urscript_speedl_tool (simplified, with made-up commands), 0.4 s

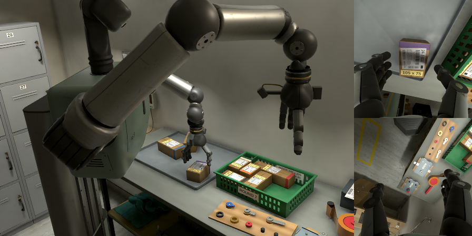R 280 392 804, 0 100 0, 18 0 98, 126, tips 0 -75 145, 23 74 147, 0 74 147, -23 74 147. L 43 778 1392, 0 100 0, 85 0 -52, 95, tips 0 57 145, 23 -55 147, 0 -56 147, -23 -56 147. Base. Camera 869, -3 37 93, 100 7 0

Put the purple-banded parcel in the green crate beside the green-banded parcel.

right: speedl(in_tool([-0.001, 0.000, 0.001, 0.00, 0.00, 0.00]), a=5)
right: rq_move(0)
right: set_thumb([0.000, 0.000, 0.000])
right: set_index([0.000, 0.000, 0.000])
right: set_middle([0.000, 0.000, 0.000])
right: set_ring([0.000, 0.000, 0.000])
left: speedl(in_tool([0.000, -0.001, 0.058, -0.02, -0.02, 0.00]), a=5)
left: rq_move(84)
left: set_thumb([0.000, -0.005, 0.000])
left: set_index([0.000, 0.014, 0.000])
left: set_middle([0.000, 0.014, 0.000])
left: set_ring([0.000, 0.017, 0.000])
set_base([0.000, 0.000, 0.000])
